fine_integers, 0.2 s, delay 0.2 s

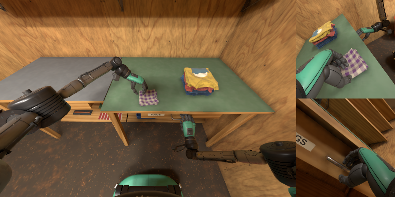R 499 -232 691, 88 0 -48, 48 -1 88, 32, tips 15 23 124, 21 70 125, 4 69 125, -13 70 121, -28 73 109. L 590 51 855, -9 -9 -99, -6 99 -8, 25, tips 15 -27 124, 21 -66 125, 4 -66 125, -13 -67 122, -27 -69 109. Base. Head 0 40. Camera 139 0 1294, 68 0 -74, 0 -100 0
49920,-23205,69054,15747,15593,9316,3198,1512,2288,12416,2104,7043,12521,404,6929,12514,-1279,7023,12143,-2752,7309,10942,59000,5142,85532,876,-30400,1310,2461,1520,-2668,12402,2083,-6621,12490,425,-6637,12538,-1259,-6704,12183,-2739,-6929,10947,0,0,0,6,7014

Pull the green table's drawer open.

49917,-23213,69065,15745,15592,9315,1843,1518,2980,12416,2104,6358,12522,406,6140,12506,-1278,6202,12142,-2758,6478,10944,58994,5129,85540,876,-30402,1305,2439,1523,-2645,12405,2086,-6616,12492,422,-6672,12509,-1257,-6711,12180,-2742,-6946,10949,-8,3,1,15,7015
